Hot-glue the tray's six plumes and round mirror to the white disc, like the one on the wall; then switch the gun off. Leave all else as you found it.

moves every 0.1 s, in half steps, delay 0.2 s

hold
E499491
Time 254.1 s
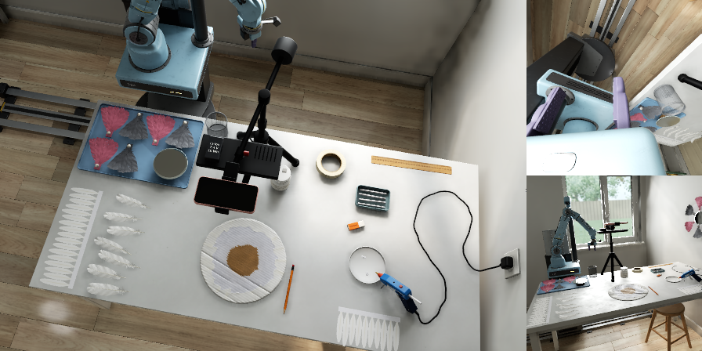C566 R506853538505600502551500414072e445746545

E495473
E492456
E492453
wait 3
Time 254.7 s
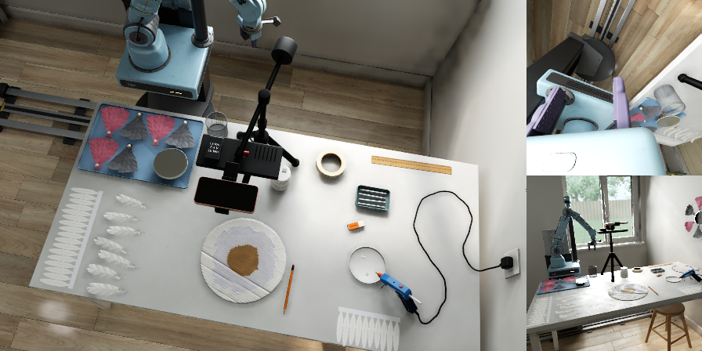C566 R506853538505600502551500414072e445746545

hold
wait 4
R500498500
Re492508501
Re485514501
Re484518502
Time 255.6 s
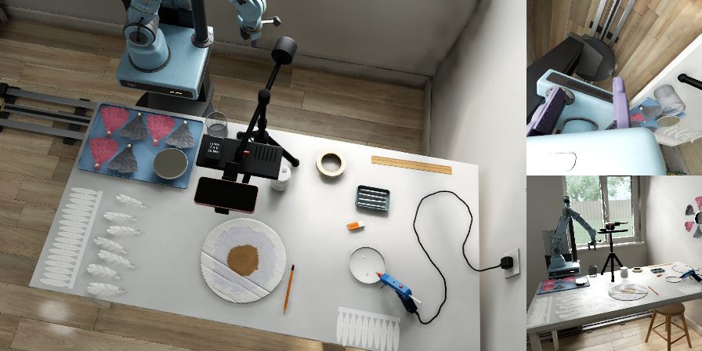C566 R506853538505600502551500414072e444746545

Re482520503
Re479526502
Re477530502
Re475532503
Re477534502
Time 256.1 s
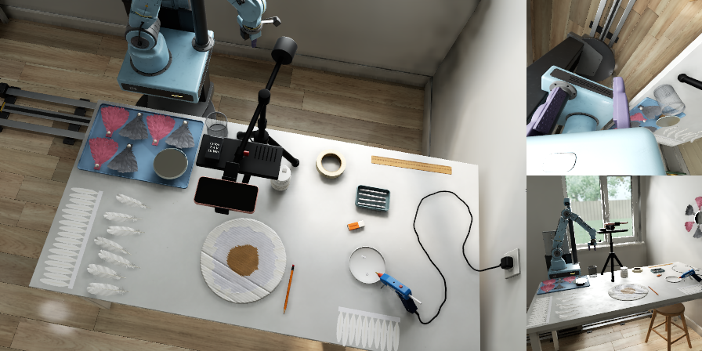C566 R506853538505600502551500414072e440751546

Re477534502
Re479534502
Re481534501
Re484532502
Re485530501
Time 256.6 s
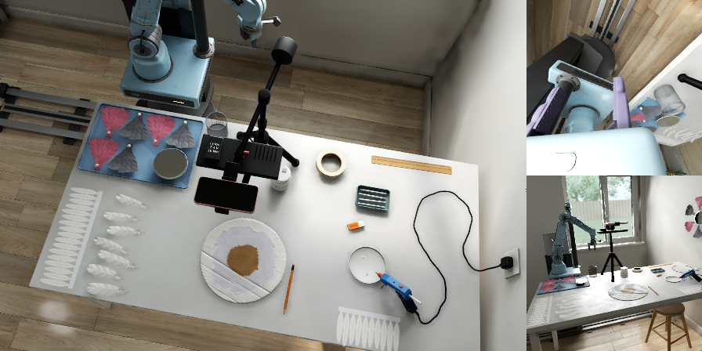C566 R506853538505600502551500414072e434760546

Re489524500
R500502500e492520501
Re496514501
hold
hold
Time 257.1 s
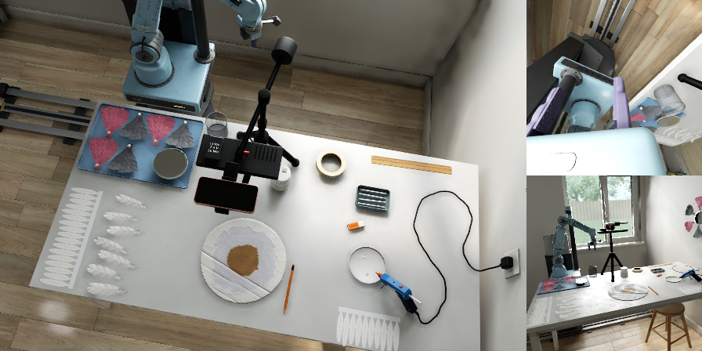C566 R506853538505600502551500414072e430768547

hold
hold
R482504475504504500500
R463504448511510500500
R449504428515514501500
R442506421517516500500
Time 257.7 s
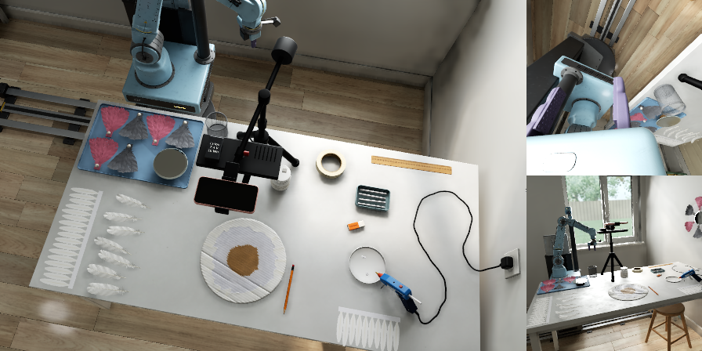C566 R504853536505600503550501413072e429768546

R436504417517518500500
R431502419518518497500
R428504425517520494500
R424502424515520490500
R423500429515520488500
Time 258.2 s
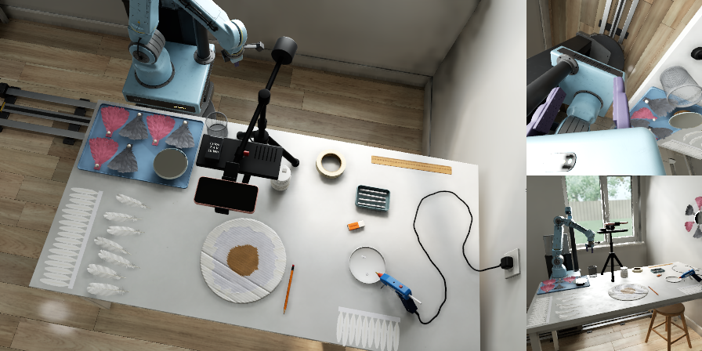C566 R488854516507598518536515408072e421767541

R421500434514522486500
R416500438511524483500
R416498442508524482500
R410496444505524481500
R410496449503524480500
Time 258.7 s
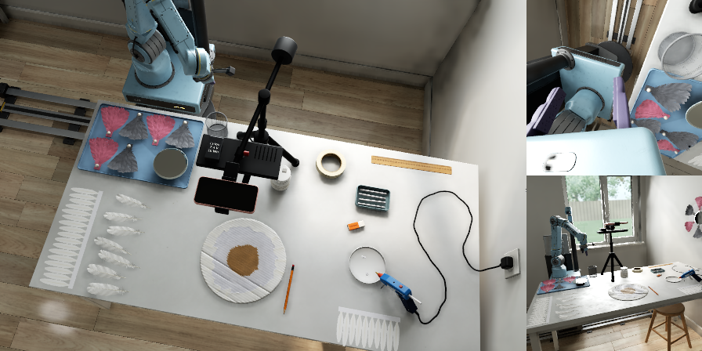C566 R466854497524593528520523405072e412766539

R405496453498528477500
R405496459496528478500
R404496466492528479500
R400496468488528481500
R399494477487530482500
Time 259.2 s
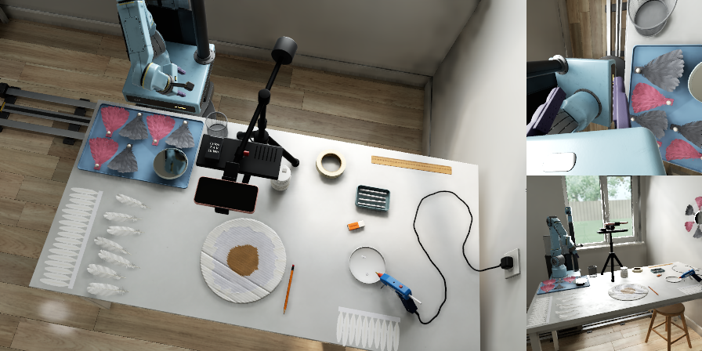C566 R441853484549585520501523403072e404765541

R399494481485530484500
R398496490482530487500e473504525
R400496496481530490500e472504528
R400494502480530493500
R400496506479530495500
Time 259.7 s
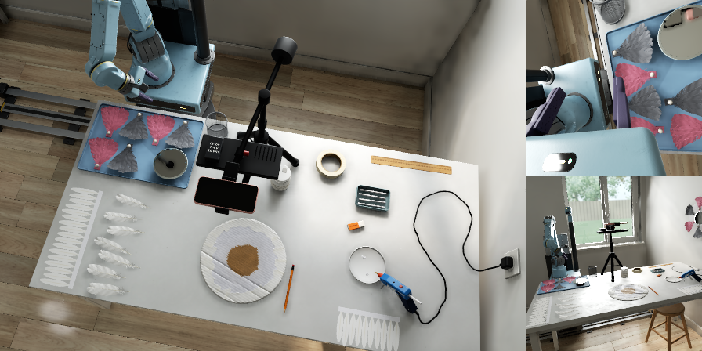C566 R413852478565576493476511403072e398765545

R401496516478530498500
R402496523478530500500
R403498531480530503500
R404498535481532505500e482506554
R409496543481532507500
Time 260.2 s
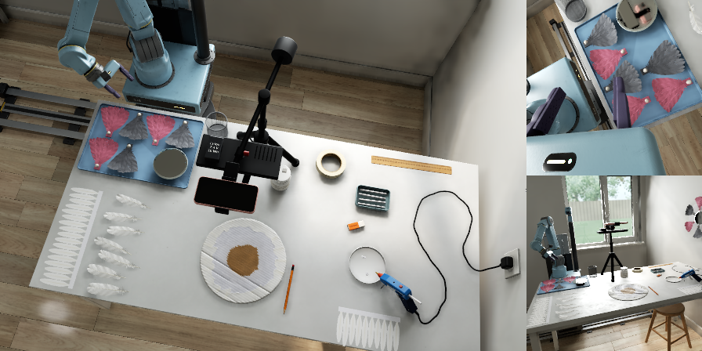C566 R386850481561568461451494413072e393766554

R410498550482530509500
R417498553483530513500
R423500555485530512500
R442498546489522511500
R458500529492516507500
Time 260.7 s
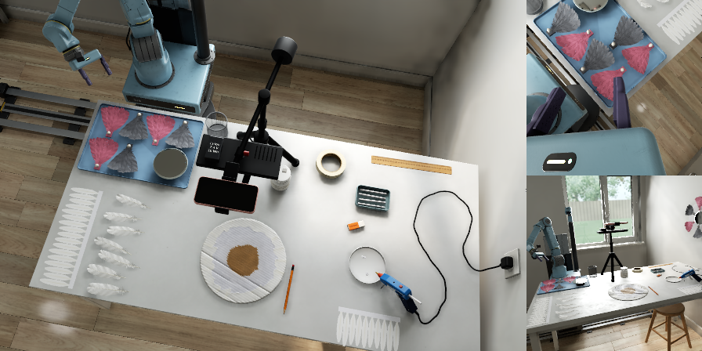C566 R361850493541563434429476434072e390768570

R478500515
R493500505
hold
hold
hold
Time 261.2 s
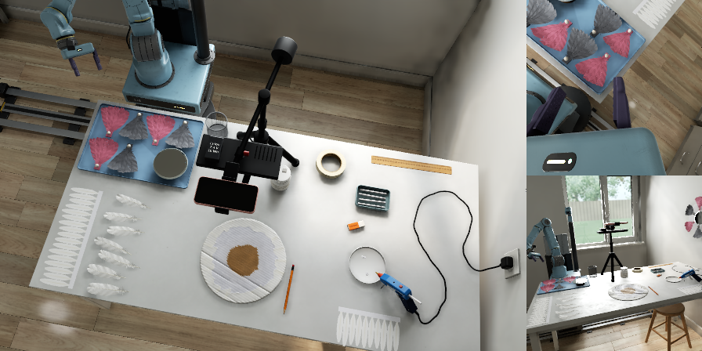C566 R352849501529560425423468444072e390770577

B500502500
B500507500
B500513500
B500518500
B500522500
B500527500
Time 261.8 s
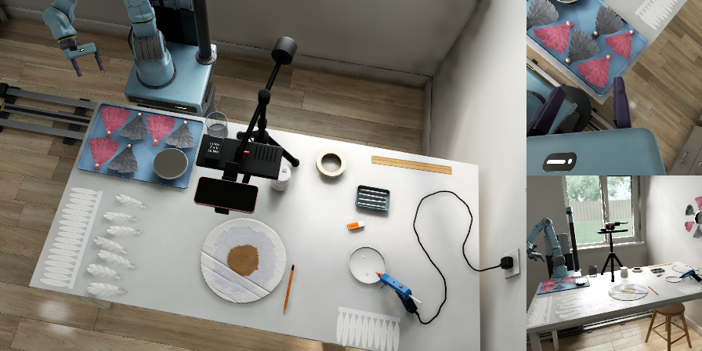C566 R355849500529560425423468444072e393770576

B500532500
B500536500
B500540500
B500544500
B500548500
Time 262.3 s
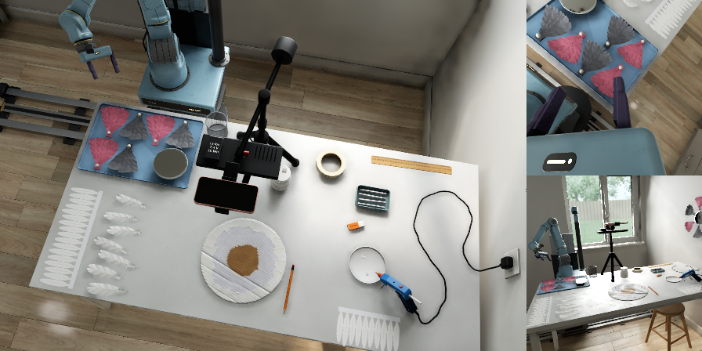C566 R370849497529560426423468444072e408770573

B500552500
B500555500
B500558500
B500561500
B500563500
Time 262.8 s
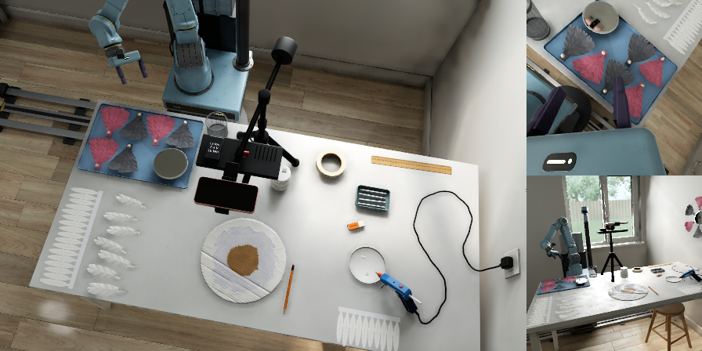C566 R396849492529560425423468444072e435770568

B500566500
B500567500
B500570499
B499571499
B499571500
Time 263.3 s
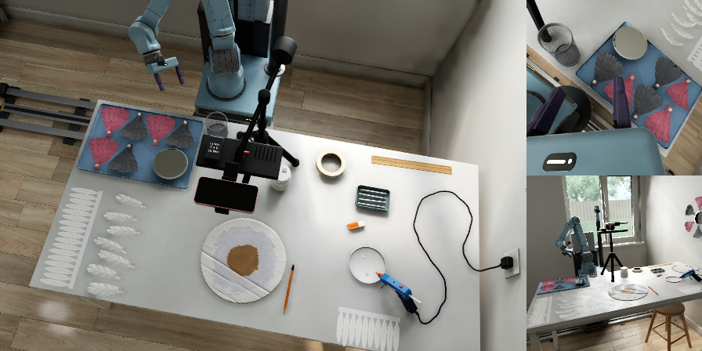C566 R430849486529560425423468444072e469770562

B500573500
B500572500
B500572500
B500571500
B500570500
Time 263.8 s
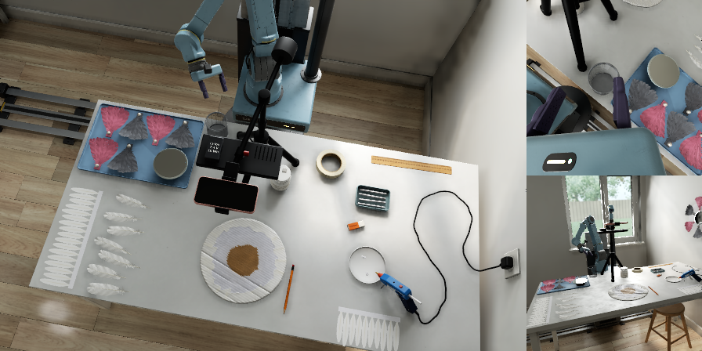C566 R469849478529560425423468445072e508770554

B500569500
B499569500
B499566500
B500564500
B500561500
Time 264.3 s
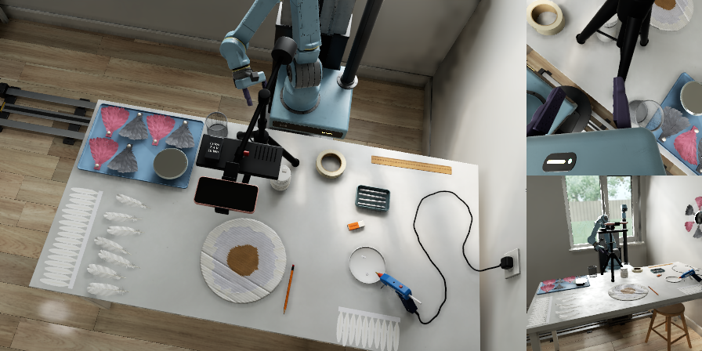C566 R507849471529560425423468445072e546770547

B500560500
B500556500
B500552500
B500548500
B500545500
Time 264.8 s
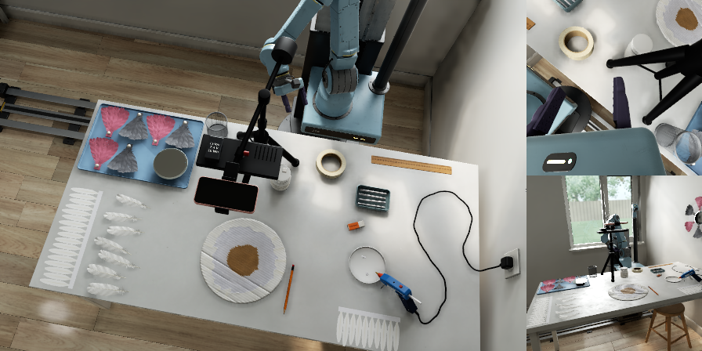C566 R540849465529560425423468445072e578770541

B500541500
B500536500
B500532500
B500527500
B500522500
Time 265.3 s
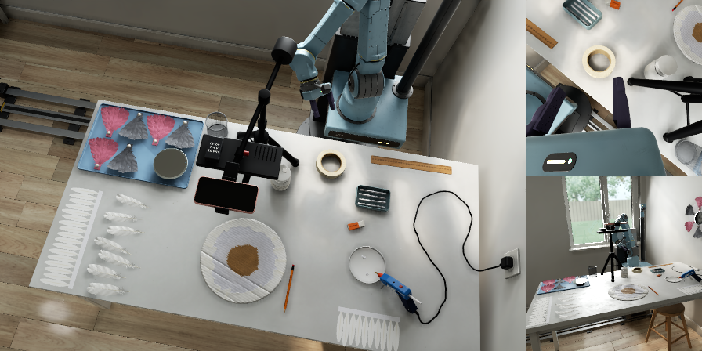C566 R563849460529560425423468445072e602770536

B500518500
B500513500
B500508500
hold
hold
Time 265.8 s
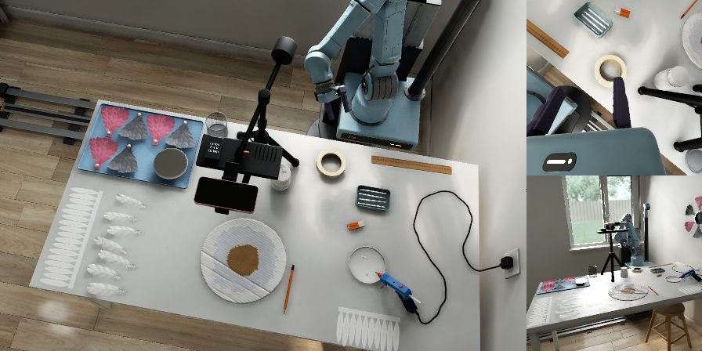C566 R575849458529560425423468445072e613770534

hold
hold
R500502500501498502500
R499504498504496505500
R501506497507492508500
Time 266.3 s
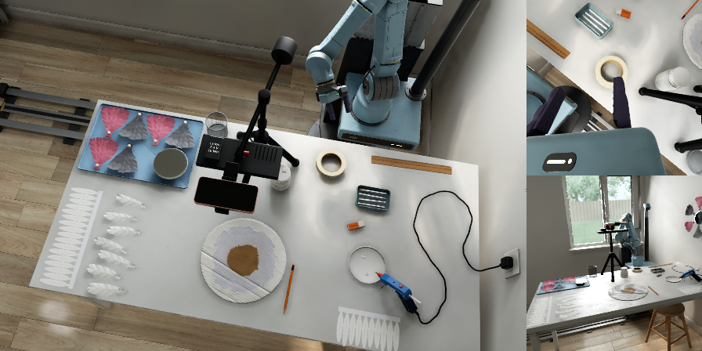C566 R575849458529560425423468445072e614770534

R501508497509488514500
R499510496511486517500
R496512495514482520500
R496514495517478521500
R493516494518474525500
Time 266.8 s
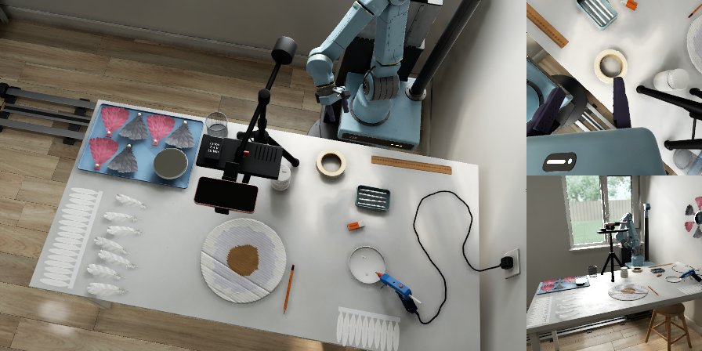C566 R575851457529568432432465436072e614769530

R491516493520470531500
R488514492521468533500
R483512489524466536500
R479512484525462537500
R476510481528458539500
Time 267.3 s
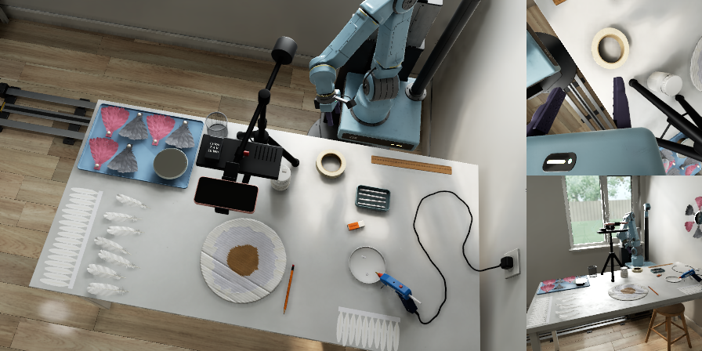C566 R573855456524585453460464415072e616767520

R472504478528456541500
R470500471529452542500
R467496464529448542500
R467494453530446544500
R468488444531444546500
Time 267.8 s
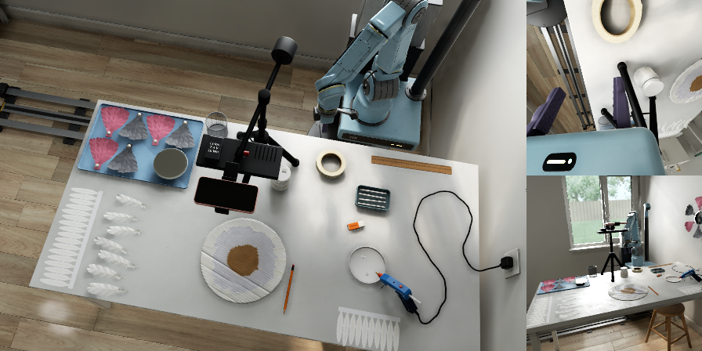C566 R566857450502599483509483402072e619766504

R470484434530442544500
R474482422530438544500
R483482410530436544500e524514433
R490480401530436544500e524516435
R499482391529436542500e525518432
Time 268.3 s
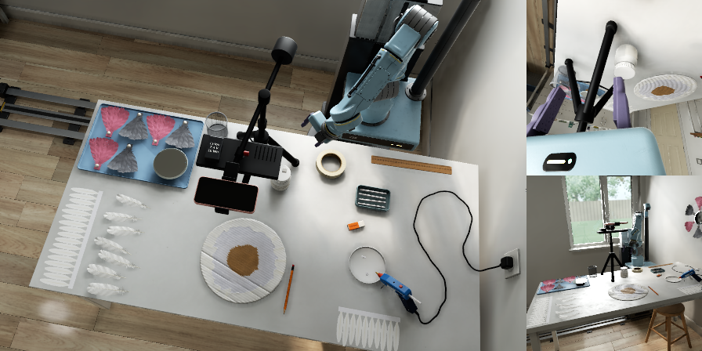C566 R557853434464593502558524422072e624767486

R512484380528436541500e528522434
R525488375528434541500e531526435
R537492372528434539500e530526439
R550498369528436539500e530528439
R562506371527436537500e531532441
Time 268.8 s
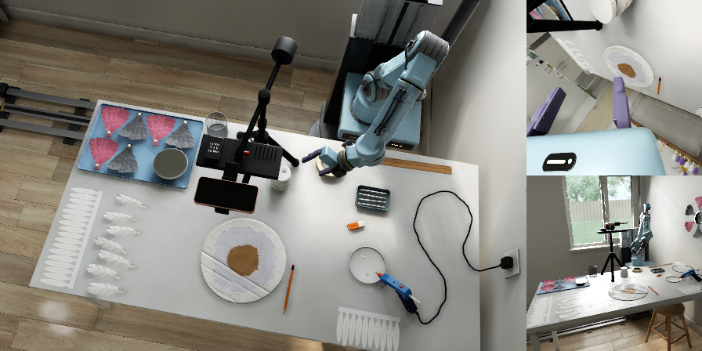C566 R558849403432573493572566478072e632773468

R572512376524438534500e533532447
R581516381523440532500e532534449
R589522386522442530500e530534454
R596528392522442530500e530536456
R598532404519446527500e529534459
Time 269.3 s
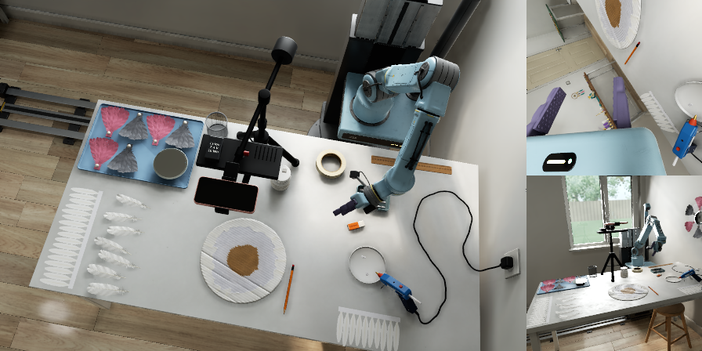C566 R576850369423553464542584533072e640781452

R600536414518448525500e529534463
R600538425518452523500e526534467
R597540435514456520500e523532470
R592538445512460519500e522530472
R585536454511464517500e519528478
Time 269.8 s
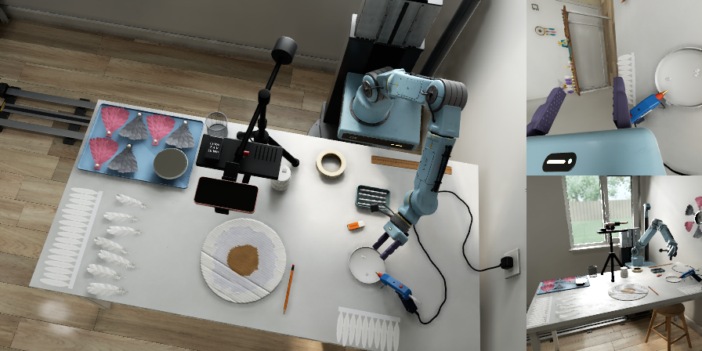C566 R602859343435544438496580560072e648791441

R578536464510466515500e518526480
R570534469509470514500e515522483
R565530475509474512500e513520484
R553524482505480509500
R544520485505482507500
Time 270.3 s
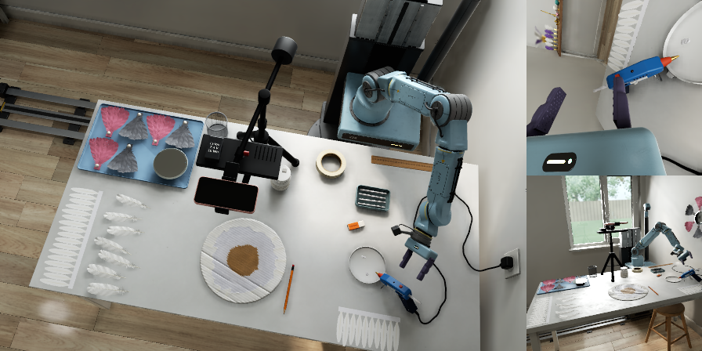C566 R625870331452542423463570561072e653799435

R532516490504486505500
R521510494501492504500
R512504498501496502500
R504502499
hold
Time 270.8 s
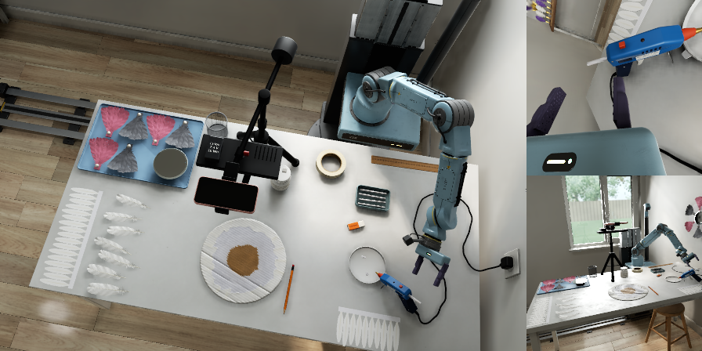C566 R636875327461543419450564558072e656802433

hold
R479496484
R460492468
R451492461
R455492462
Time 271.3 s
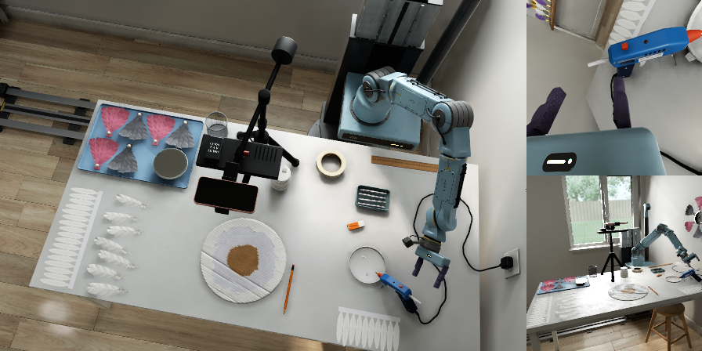C566 R634874325461543418449564558072e655803432

R469504465
R482516470
R492520486
R492514501
R493512509
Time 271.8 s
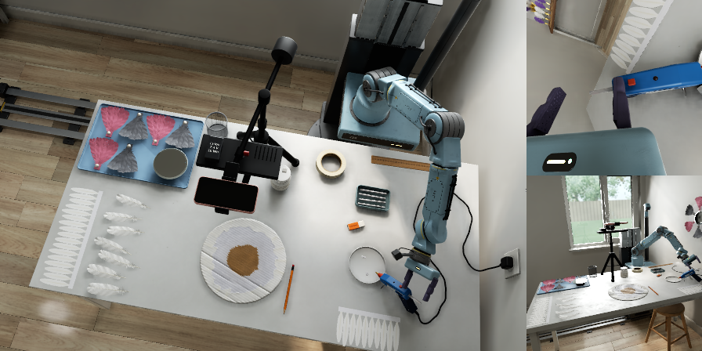C566 R625875316461543419449564558072e650808426

R493512509
hold
hold
hold
R502482516
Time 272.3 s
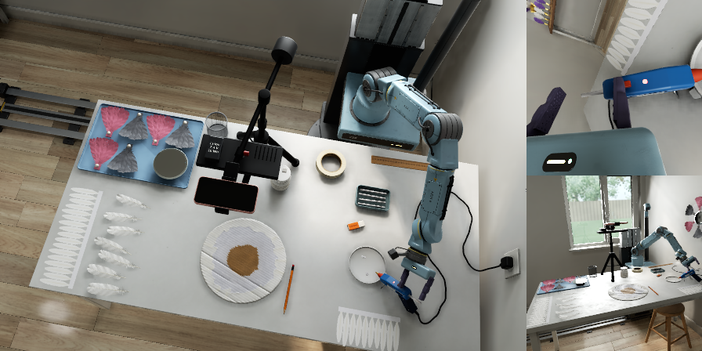C566 R624878317461543418449564558072e648809425

R507468534499502498500
R521478554496504500500
R532512561494506502500
R530550544493508503500
R519576521488508502500
R511576506490506502500
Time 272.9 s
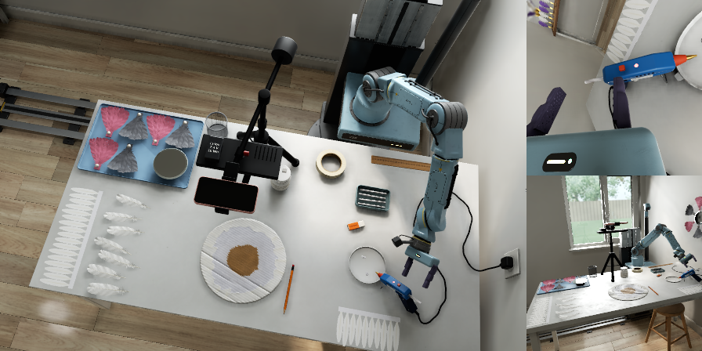C566 R628875328459541418451565557072e651802431

R508554505491504499500
R505526502
hold
hold
R498500501
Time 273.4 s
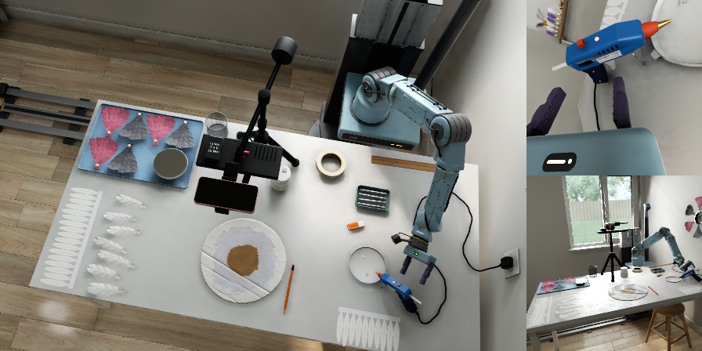C566 R631891331455534417453570554072e656811426

hold
hold
hold
hold
hold
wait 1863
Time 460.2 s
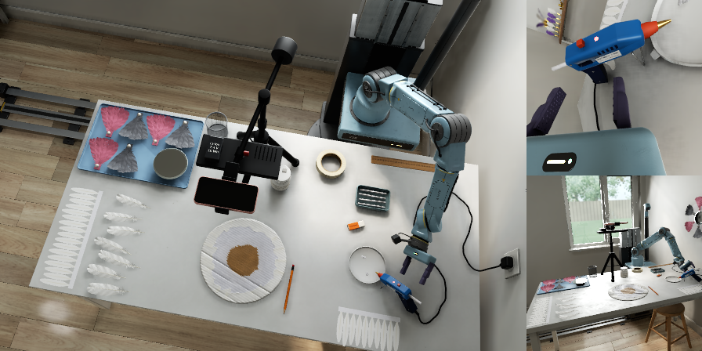C566 R631890331455534417453570554072e656811426

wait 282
R498516477
R495532455
R489538444
R484528448
R481520456
R482516464500500500491
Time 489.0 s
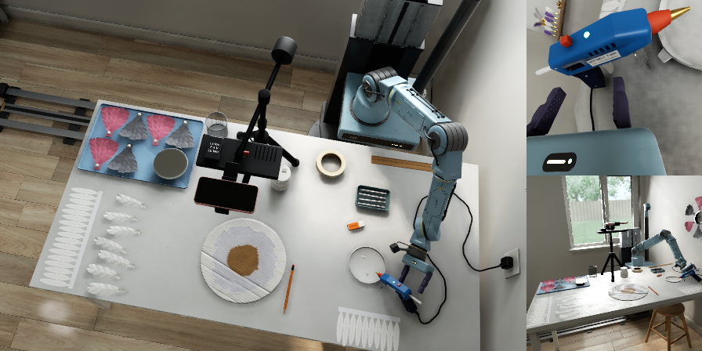C566 R630896323455534418453569554072e655819421

R493508475
R503502486500500500483
hold
R504498499500500500490
R503496497500500500490
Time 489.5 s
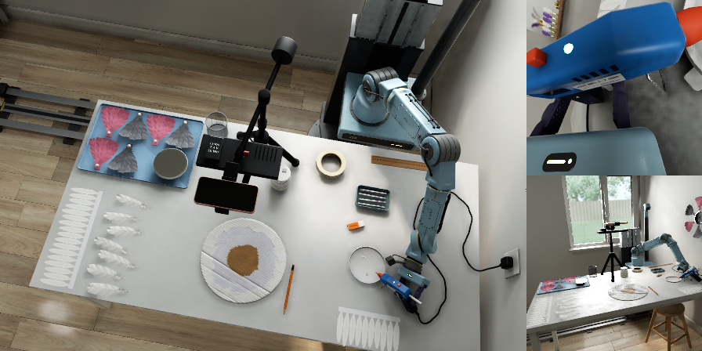C566 R627899314455534418453569555059e653826416

R505496496501500502490
R506494493501500502490
R506494493501500502490
R504496494500500500490
R503496497500500500490
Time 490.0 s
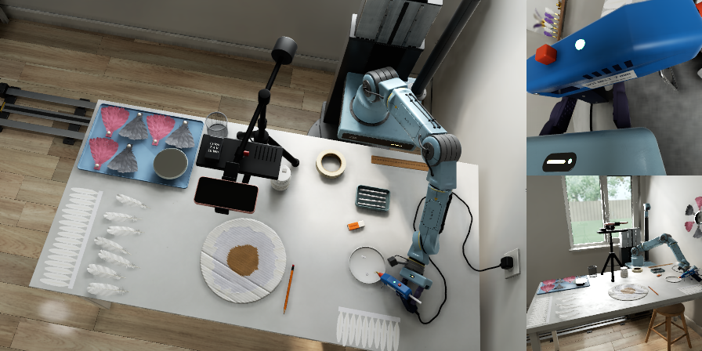C566 R628898313454534418453570554050e653826416

R502498499501500502490
R500498500501498502490
R498500501502500499490
R498500501502500499500
hold
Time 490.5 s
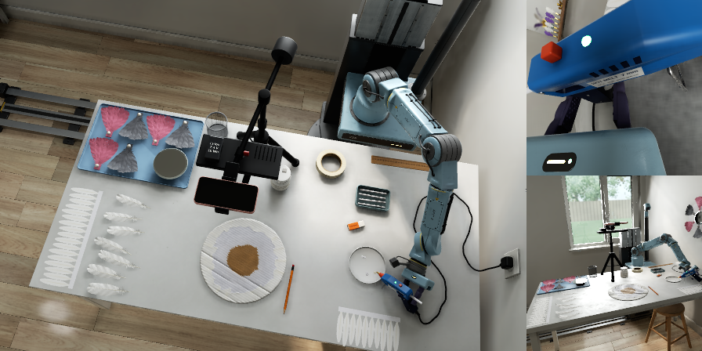C566 R629897312455533417453570554045e654826416

hold
R500502500501500502510
hold
R500494500500500500490
R500468500
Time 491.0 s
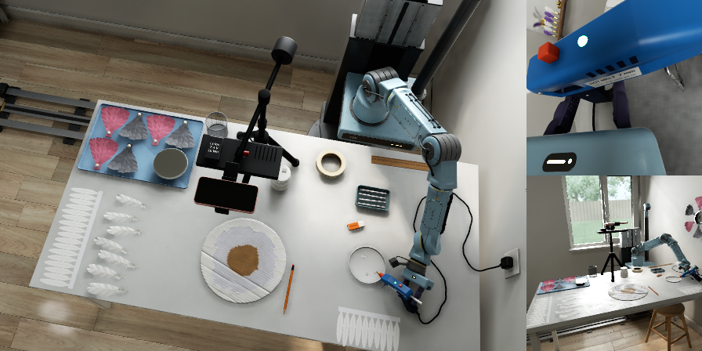C566 R629897313455534417453570554056e653826416

R496444501500502500500
R481426507504506499500
R460422513508508499500
R439424519512512498493
R429426523516518496504
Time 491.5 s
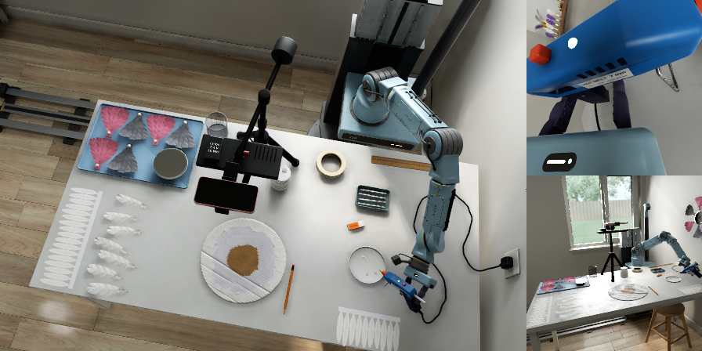C566 R627887313454535419454569556051e652819419

R424426525516520496500
R424428525516518496500
R420430526515518494500
R422428526515518494500
R421432524516516496500
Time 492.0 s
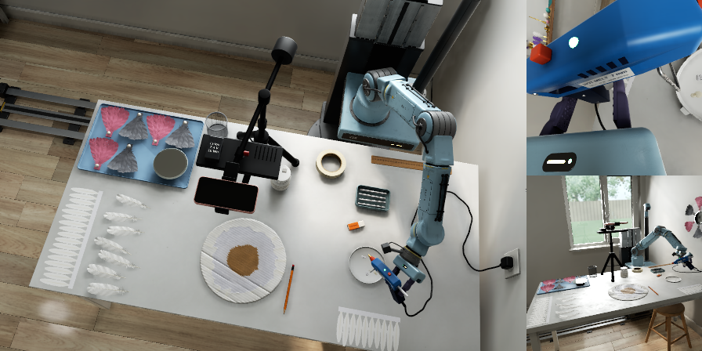C566 R608867319443547432466562571050e641805426

R419434523516516496500
R412442521510516494500
R407450519506514493500
R403464516502510493500
R399476511497508493500
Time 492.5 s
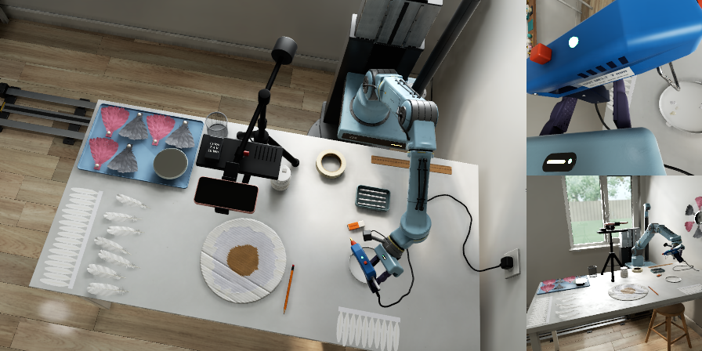C566 R586849326437558448482554582050e626798431

R393490507491506493500
R397508501486502492500
R400524498482498492500
R403534492477496492500
R408546488473494491500
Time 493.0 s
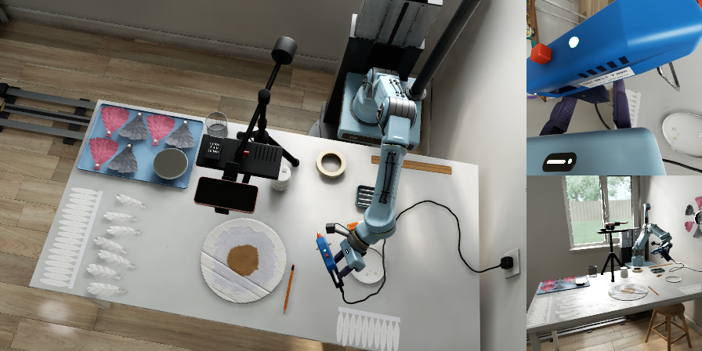C566 R558845329438560450491558581050e610799432

R411554487471492492500
R415558485472490494500
R417560485470490494500
R416564483469490493500
R418562482469490493500
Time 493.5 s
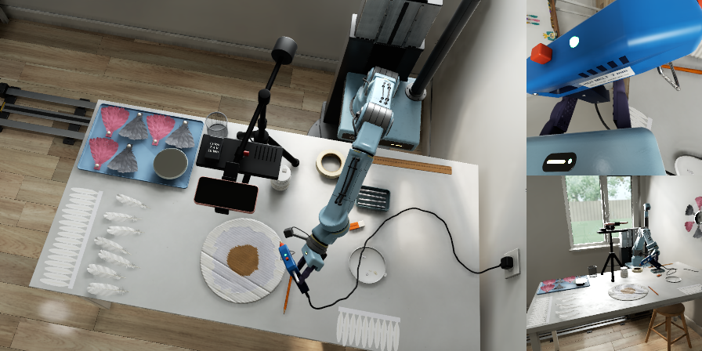C566 R533857326446551433492576564050e595807430

R421558483469490493500
R427552483470492494500
R440540489477494496500
R459530492484494498500
R480512497
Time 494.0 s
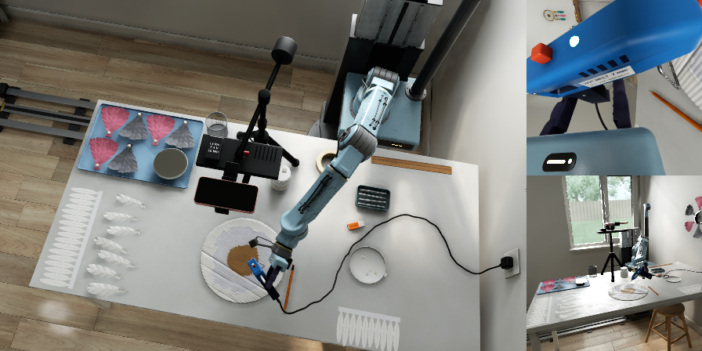C566 R511873322455533417493591540050e586829421

R493504498
R500500500
hold
hold
hold
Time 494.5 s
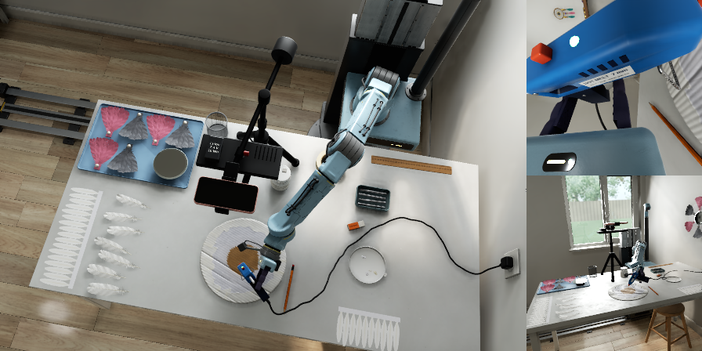C566 R505877321458527414493594533050e580837421

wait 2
R500516500499500498500
R500532500
R500536500499502498500
R503524501499502498500
R501514502501500497500
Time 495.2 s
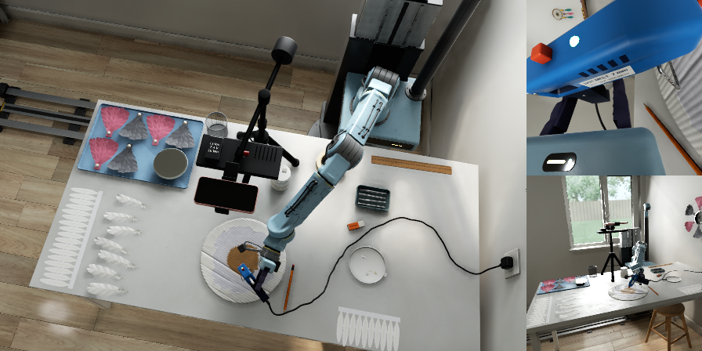C566 R505882321458528414494594533050e580839420

hold
hold
R502498499
R502498499500500500490
hold
